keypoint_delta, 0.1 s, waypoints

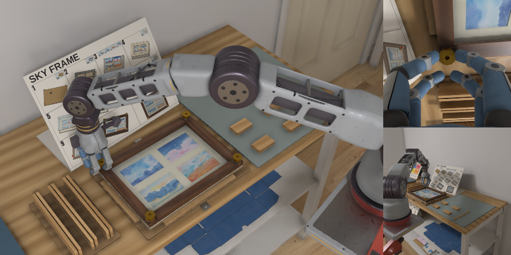R -261 1059 890, 0 100 0, 60 0 -80, 21, tips 18 -18 146, 18 19 146, -18 12 145, -18 -12 145. Base. Camera 1919, 0 72 70, 100 0 0

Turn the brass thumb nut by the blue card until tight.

R497500515533501491468501508t500510497i500486495m500490496r500510496 B500500500
